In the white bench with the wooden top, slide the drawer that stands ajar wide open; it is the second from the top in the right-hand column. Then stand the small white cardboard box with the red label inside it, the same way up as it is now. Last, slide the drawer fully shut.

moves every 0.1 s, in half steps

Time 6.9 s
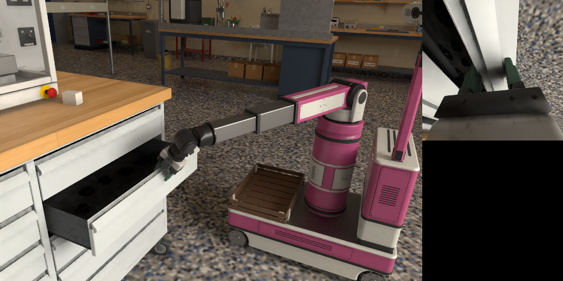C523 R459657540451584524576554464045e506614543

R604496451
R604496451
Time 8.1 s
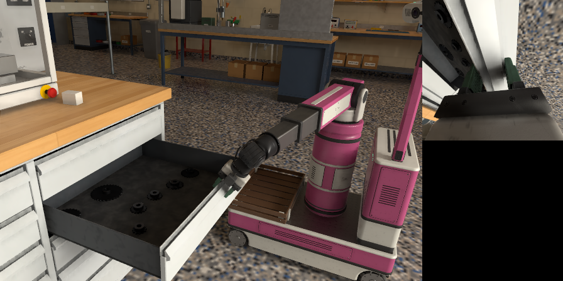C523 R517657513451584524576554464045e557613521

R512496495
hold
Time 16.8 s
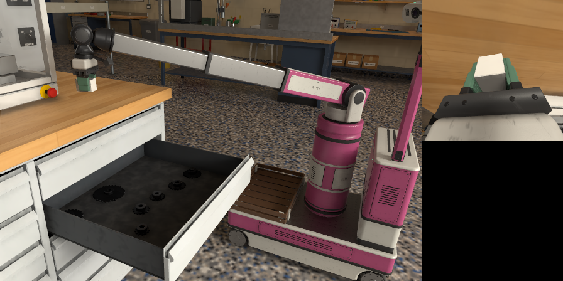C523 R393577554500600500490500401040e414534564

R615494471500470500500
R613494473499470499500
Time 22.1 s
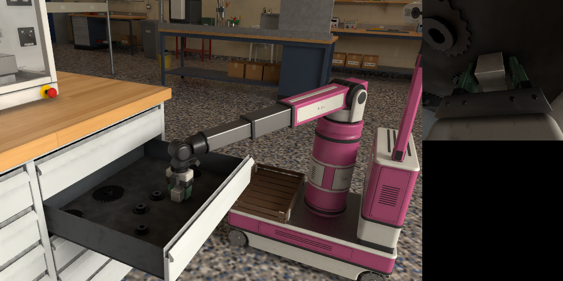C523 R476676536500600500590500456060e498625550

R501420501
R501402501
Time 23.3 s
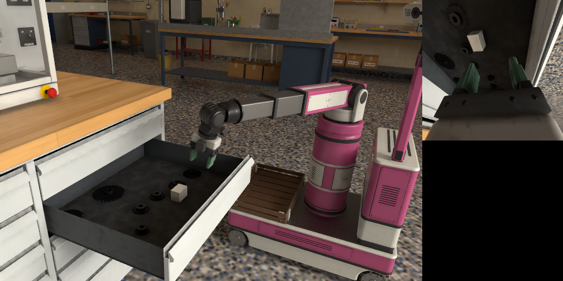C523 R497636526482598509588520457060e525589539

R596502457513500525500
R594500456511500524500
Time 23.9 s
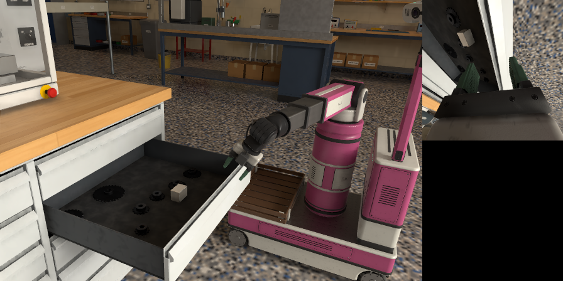C523 R529637511455587522578550462060e563595522

R576538466508500518500
R554568476505500512500
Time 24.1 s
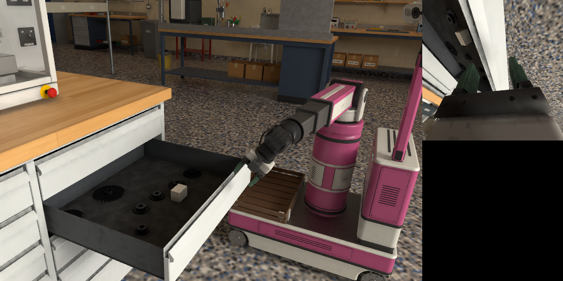C523 R536642508450583524575556464060e573599518

R522588490
R499588501
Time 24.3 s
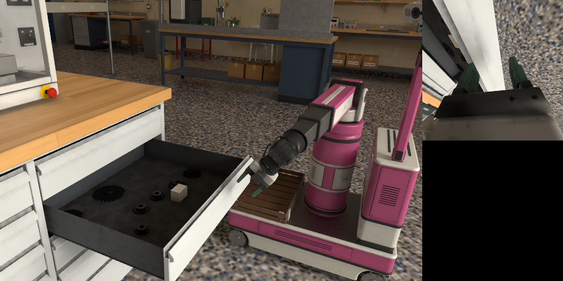C523 R538652507448582525574557464060e577608516

R488570508500500500500
R489548506
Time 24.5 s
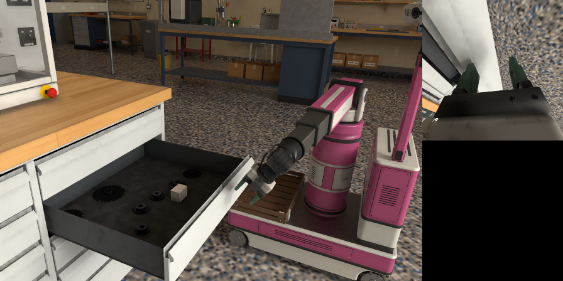C523 R536659507448582525573558464060e576615517

R496524504
hold
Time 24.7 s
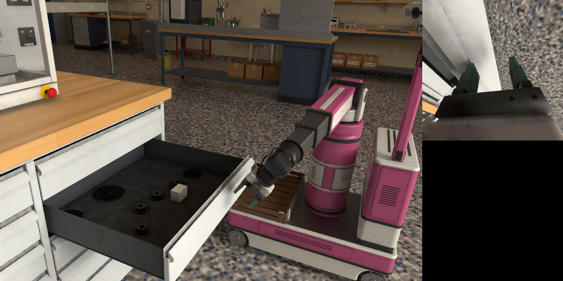C523 R536661508448582525573558464060e575618517

hold
hold
R488496508
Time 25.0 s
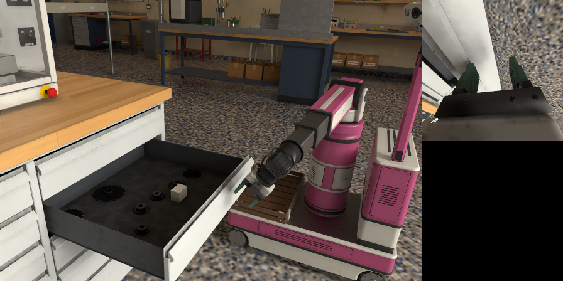C523 R536661508448582525574558464060e575618517

R474496514
R452496524
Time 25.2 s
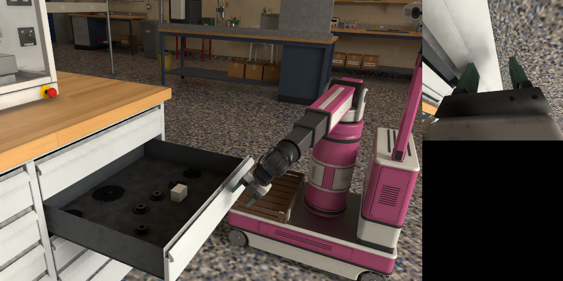C523 R534661509448582525574558464060e573618518

R436498532
R417498541
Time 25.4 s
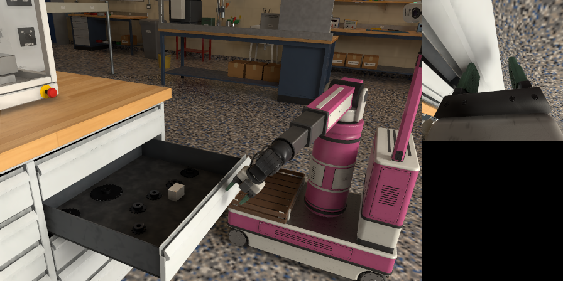C523 R529661511448582525574557464058e569618520

R399500552
R392498554
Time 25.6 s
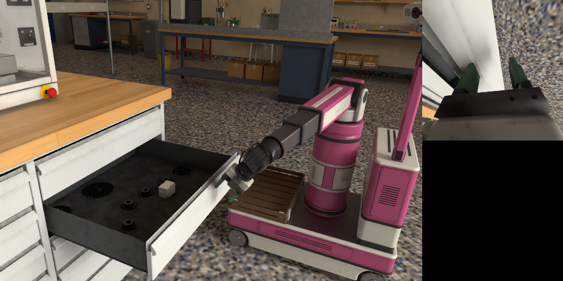C523 R516661517448582525574558464059e560618524

R391498555
R392498554500500500500
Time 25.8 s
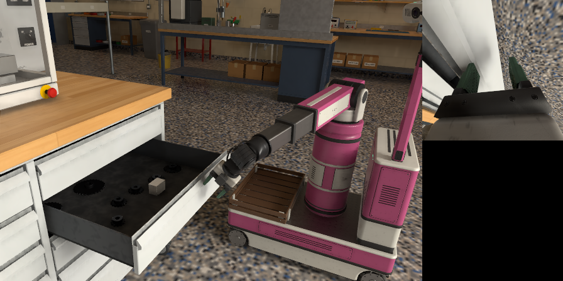C523 R508661521448582525574557464059e550618528

R392498554
R392498554
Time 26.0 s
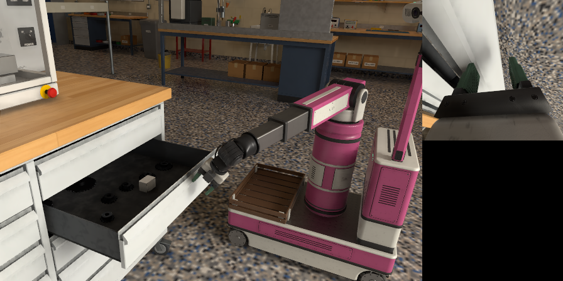C523 R497661526448582525574557464059e541618532

R392498554
R392498554
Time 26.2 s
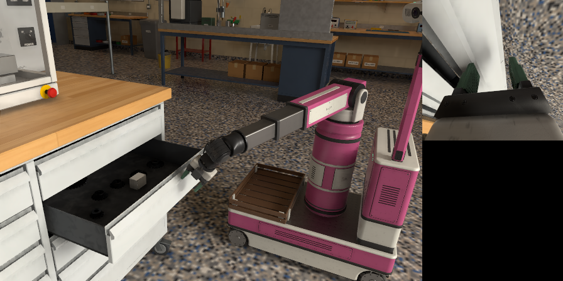C523 R484661532448582525574557464059e531618536

R395498554
R395498554
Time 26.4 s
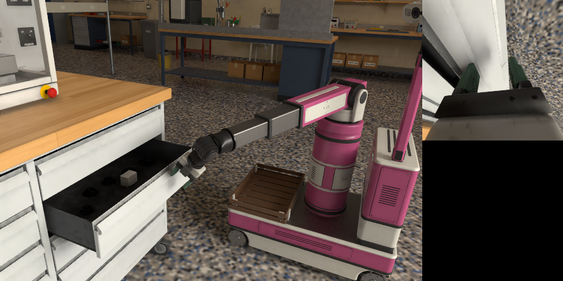C523 R473661537448582525574557464059e521618540

R395498554
R392500554
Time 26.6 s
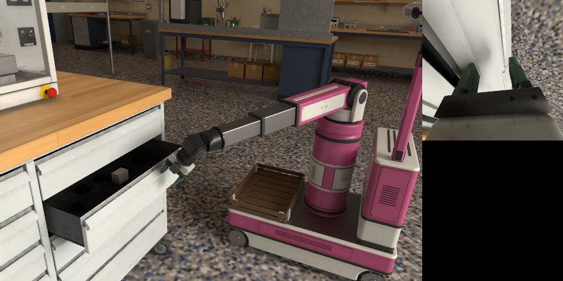C523 R463661543448582525574557464059e511618544

R392500554
R395500554
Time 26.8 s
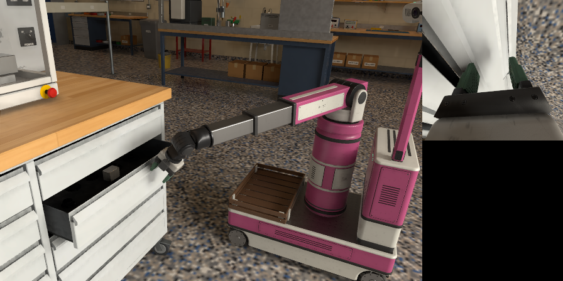C523 R455661546448582525574557464059e501618549

R399498552
R409498547
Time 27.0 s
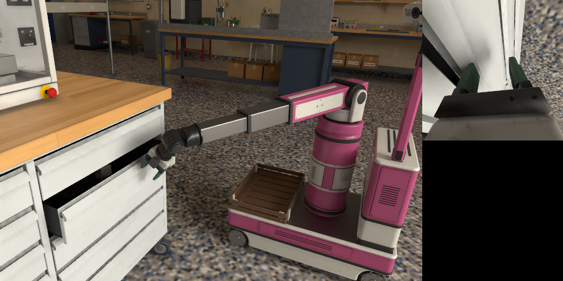C523 R445661551448582525574557465059e491618553

R423498541
R443498530
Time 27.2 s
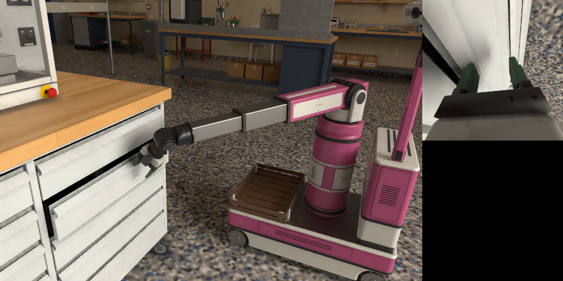C523 R435661556448582525574557465059e484618556

R460498520
R474498514
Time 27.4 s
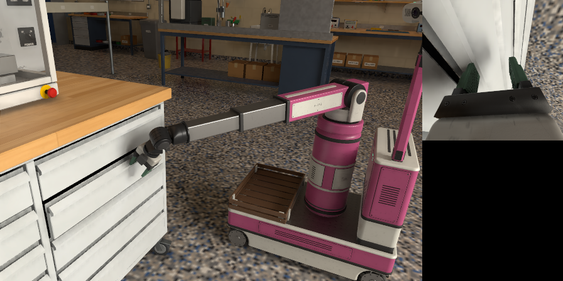C523 R431661558448582525574557465059e479618558

R482498511
R492498506
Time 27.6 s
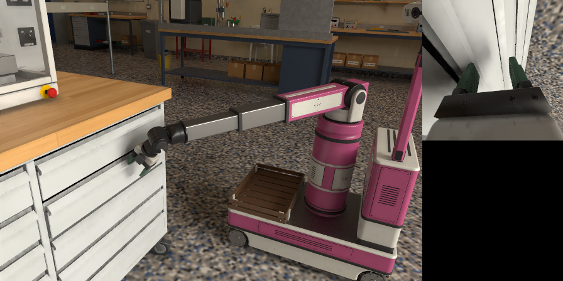C523 R430661559448582525574557465059e477618559

R497498503
hold
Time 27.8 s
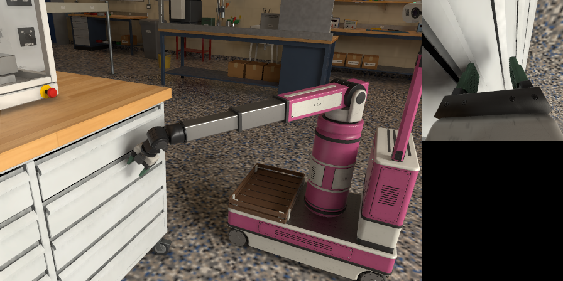C523 R429661559448582525574557464060e477618559

hold
hold
hold
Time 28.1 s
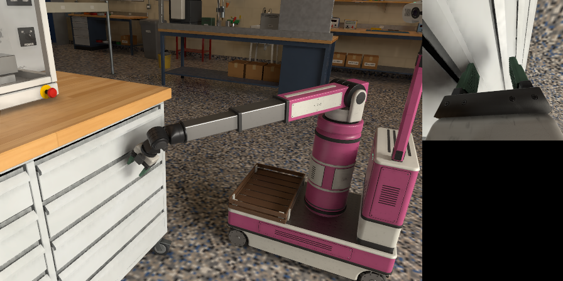C523 R429661559448582525574557464060e477618559

R503498500
hold
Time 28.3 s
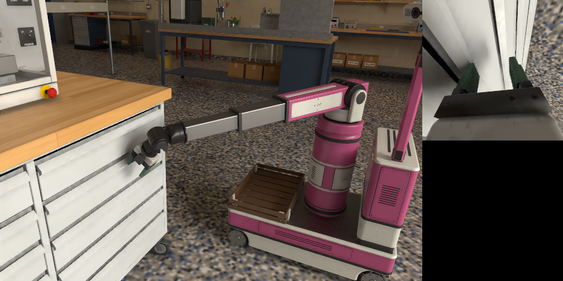C523 R430661559448582525574557464060e477618559

R503498500
hold
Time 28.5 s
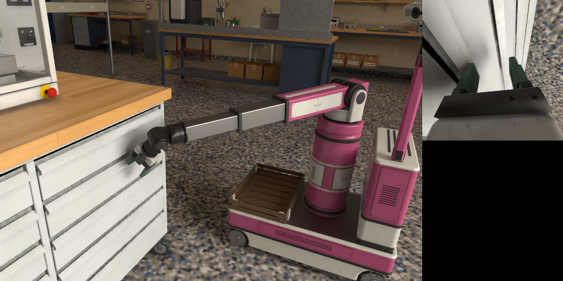C523 R430661559448582525574557464060e477619559

hold
hold
R517488493
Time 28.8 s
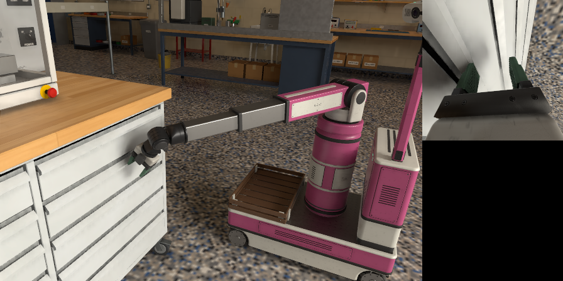C523 R430661558448582525574557464060e477619559

R536480484
R560468473
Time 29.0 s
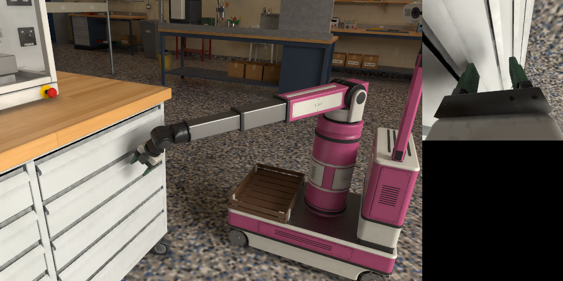C523 R433659557448582525574557464060e481617557

R572462465
R579460463
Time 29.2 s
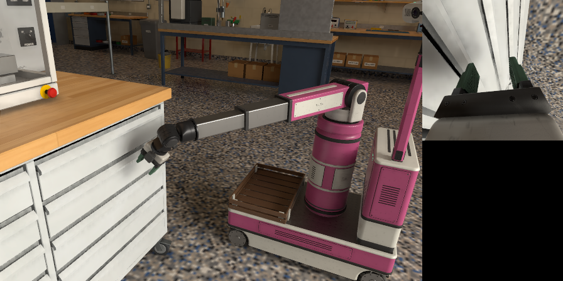C523 R440656553448582525574557464060e487614554

R575462465
R558470474
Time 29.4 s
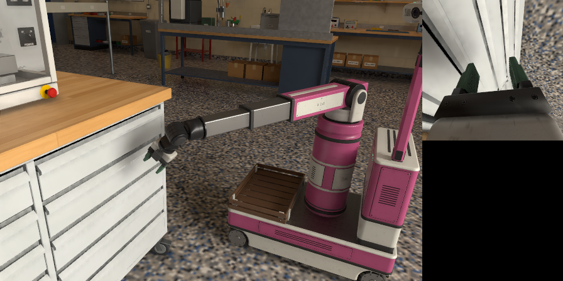C523 R450651549448582525574558464060e495611551

R539478481
R518488492
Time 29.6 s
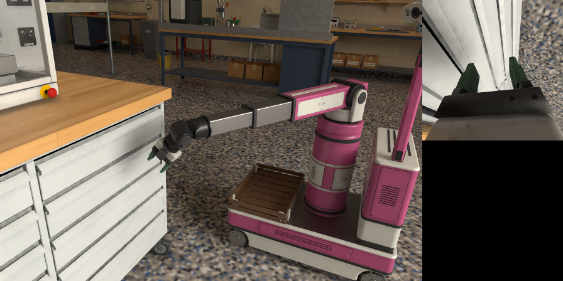C523 R453650547448582525574558464060e499609550

R507494498
hold
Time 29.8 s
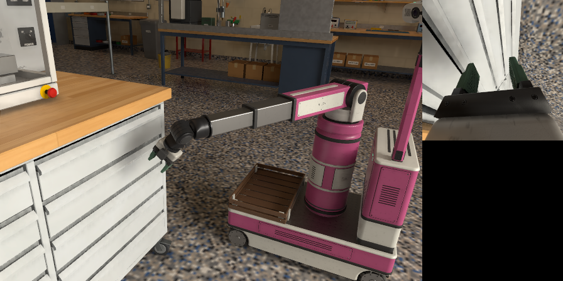C523 R453650547448582525574557464060e500608549

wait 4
R497496503
hold
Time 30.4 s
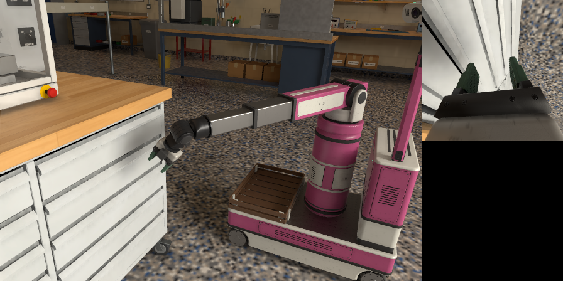C523 R453650547448582525574557464060e500608549

hold
R500498503
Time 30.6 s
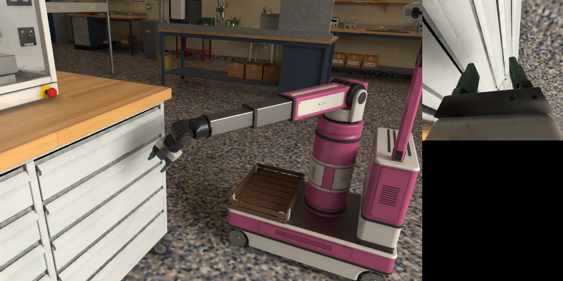C523 R453650547448582525574557464060e500608549

hold
hold
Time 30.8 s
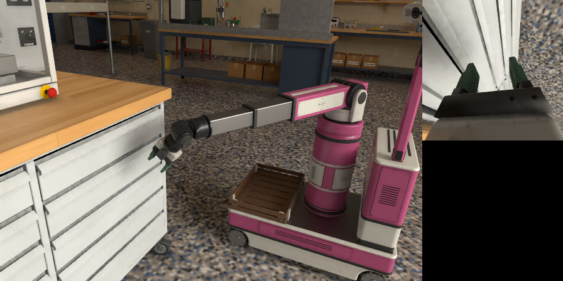C523 R453650547448582525574557464060e500608550

hold
hold
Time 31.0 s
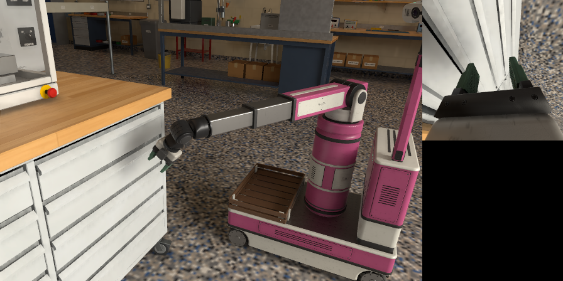C523 R453650547448582525574557464060e500608550

hold
hold
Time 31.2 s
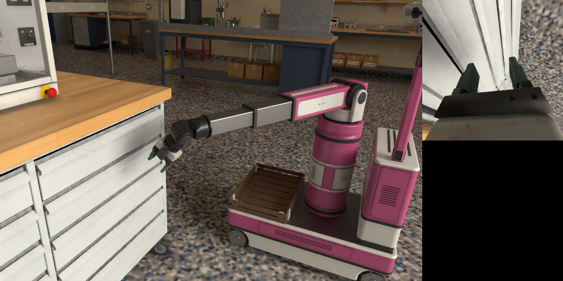C523 R453650547448582525574557464060e500608550

done
